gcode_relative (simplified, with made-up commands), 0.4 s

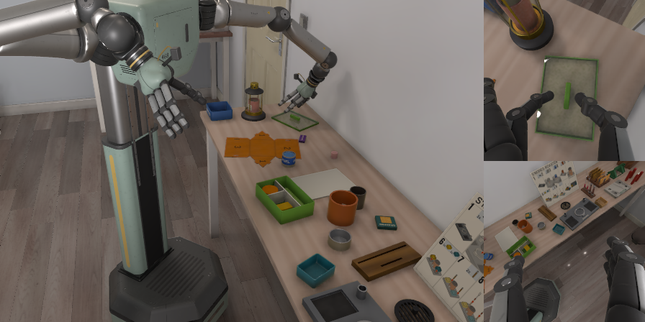R 462 -375 495, 65 20 -73, 24 -97 -5, 126, tips 0 -75 145, 23 74 147, 0 74 147, -23 74 147. L 292 700 84, -48 5 -88, 30 95 -10, 33, tips 0 26 145, 23 -102 129, 0 -24 146, -23 -102 129. Base. Camera 1017 -1110 903, -42 75 -51, 87 50 1

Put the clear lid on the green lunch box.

T2 G91 G1 X-0.1 Y0.3 Z-4.4 A0.0 B0.0 C0.0 S32.2
